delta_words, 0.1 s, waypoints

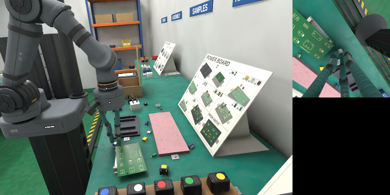R -138 370 546, 0 100 0, -98 0 -18, 18. Base. Camera 396, -3 36 93, 100 7 0

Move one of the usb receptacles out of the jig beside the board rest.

R down 10 tipaway 0 close 3 B500500500
